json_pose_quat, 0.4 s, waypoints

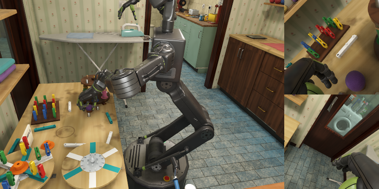R 286 -400 1208, 0 0 -100, 100 0 0, 96, tips 15 -12 123, 21 106 124, 4 106 125, -13 107 122, -28 104 102. L 414 246 832, 0 0 -100, -100 -8 0, 30, tips 14 -24 124, 24 -69 125, 6 -69 125, -10 -40 66, -21 -39 60. Base. Camera 106 1141 1437, 2 -87 -49, -100 -6 5
{"right": {"position": [0.286, -0.400, 1.208], "rotation": [0.001, -0.707, -0.707, 0.000], "gripper": 0.096, "thumb": [0.015, -0.012, 0.123], "index": [0.021, 0.106, 0.124], "middle": [0.004, 0.106, 0.125], "ring": [-0.013, 0.107, 0.122], "little": [-0.028, 0.104, 0.102]}, "left": {"position": [0.414, 0.246, 0.832], "rotation": [0.000, 0.734, -0.679, 0.001], "gripper": 0.030, "thumb": [0.014, -0.024, 0.124], "index": [0.024, -0.069, 0.125], "middle": [0.006, -0.069, 0.125], "ring": [-0.010, -0.040, 0.066], "little": [-0.021, -0.039, 0.060]}, "base": [0.000, 0.000, 0.000]}

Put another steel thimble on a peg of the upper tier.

{"right": {"rotation": [0.001, -0.707, -0.707, -0.001]}, "left": {"position": [0.414, 0.246, 0.809], "gripper": 0.028, "thumb": [0.015, -0.027, 0.124], "index": [0.024, -0.066, 0.125], "middle": [0.006, -0.066, 0.125]}}
